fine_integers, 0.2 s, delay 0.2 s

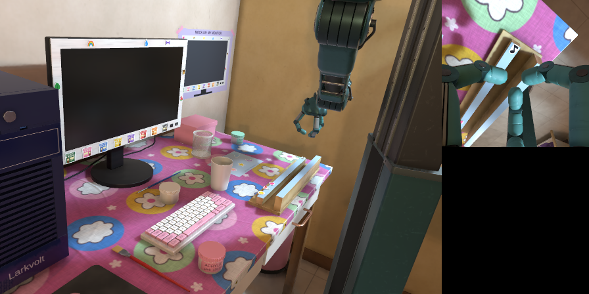R 37 -546 136, 0 0 -100, -96 28 0, 20, tips 0 -20 136, 15 9 136, -15 9 136. Base. Camera 188 798 548, 14 -92 -36, -98 -19 11
3674,-54560,13628,-18869,25096,22,1986,0,-1994,13611,1510,872,13596,-1499,865,13567,0,0,0

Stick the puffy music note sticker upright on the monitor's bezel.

3676,-54545,9254,-18858,25092,36,2072,0,-1910,13608,1610,972,13696,-1599,965,13667,-8,2,2
